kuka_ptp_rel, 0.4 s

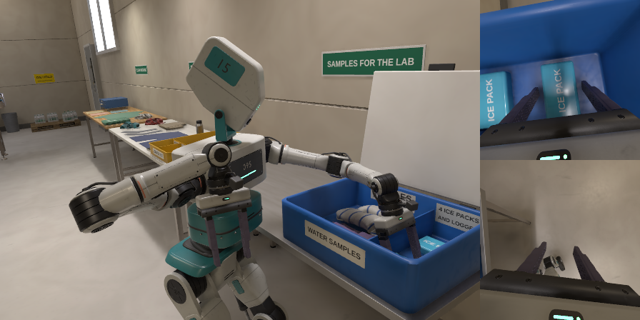R joints 138 76 -106 137 -71 103 93, 309 -313 212, 18 -11 -98, -54 -84 0, 69. L joints 76 24 -74 73 -113 78 24, 637 117 44, 32 -13 -94, -39 -92 0, 110. Torso joints 300. Base. Camera 799 -906 687, -58 77 -28, 81 58 -7

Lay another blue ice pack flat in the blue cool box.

L: PTP_REL {A1 1.36, A2 0.58, A3 0.57, A4 1.29, A5 0.87, A6 1.78, A7 0.44}
